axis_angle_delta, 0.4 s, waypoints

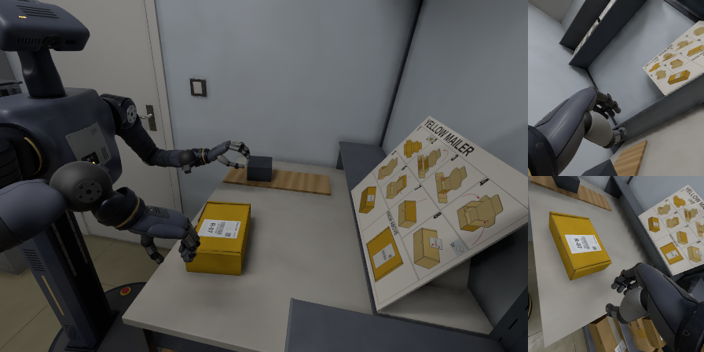R 424 -249 176, 0 0 -100, 82 58 0, 30, tips 15 24 124, 21 70 125, 4 70 126, -13 70 122, -27 72 109. L 515 234 172, 91 0 -42, -42 0 -91, 30, tips 15 -24 124, 21 -69 125, 4 -70 125, -13 -70 122, -28 -72 109. Base. Camera 617 -618 564, -3 88 -47, 100 5 4

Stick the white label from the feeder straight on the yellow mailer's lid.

done
